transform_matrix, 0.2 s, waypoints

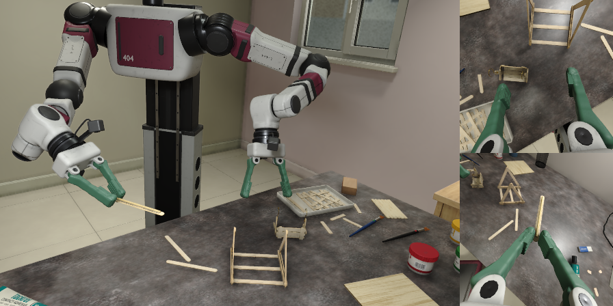R 543 147 164, 15 82 -55, 98 -18 -1, 8. L 304 418 107, 38 15 -91, 54 -84 8, 100. Camera 1098 502 503, -91 -21 -35, -25 97 6
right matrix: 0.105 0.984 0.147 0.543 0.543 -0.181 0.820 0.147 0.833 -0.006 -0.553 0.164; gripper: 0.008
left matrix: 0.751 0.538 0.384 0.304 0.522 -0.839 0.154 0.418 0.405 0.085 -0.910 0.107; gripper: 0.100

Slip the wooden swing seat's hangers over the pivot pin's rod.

right matrix: 0.105 0.983 0.148 0.543 0.544 -0.181 0.819 0.147 0.833 -0.006 -0.554 0.164; gripper: 0.000
left matrix: 0.819 0.390 0.420 0.276 0.369 -0.920 0.136 0.447 0.439 0.043 -0.897 0.088
